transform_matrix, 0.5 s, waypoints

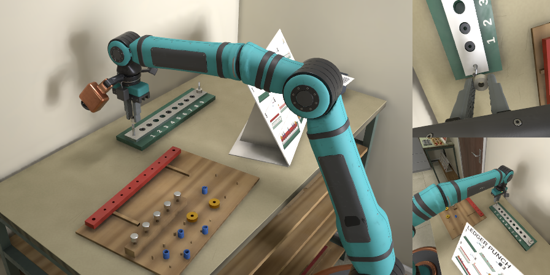R 845 143 103, -1 0 -100, -100 -6 1, 21. Base. Camera -143 1001 878, 53 -65 -55, -78 -63 0
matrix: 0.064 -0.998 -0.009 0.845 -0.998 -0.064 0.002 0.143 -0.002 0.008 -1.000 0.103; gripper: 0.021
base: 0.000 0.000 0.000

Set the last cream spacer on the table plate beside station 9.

matrix: 0.068 -0.998 -0.004 0.857 -0.998 -0.068 0.001 0.140 -0.001 0.004 -1.000 0.094; gripper: 0.000
